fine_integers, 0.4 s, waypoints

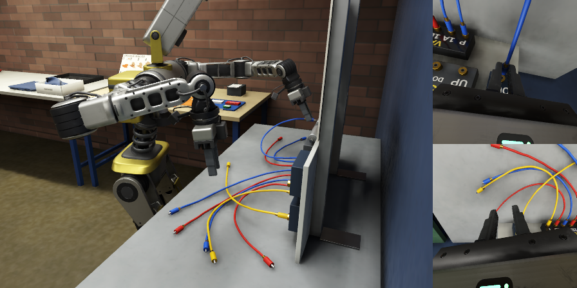R 314 -431 206, 13 1 -99, 0 100 1, 29. L 596 118 178, 47 -13 -87, 26 96 -1, 13. Base. Camera 446 -1173 569, -15 92 -37, 99 16 -1
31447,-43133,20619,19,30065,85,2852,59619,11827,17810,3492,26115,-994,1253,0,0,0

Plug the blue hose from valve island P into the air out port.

31439,-43138,20621,20,30065,86,2852,61380,11495,17845,3525,26125,-968,11,0,-2,-3
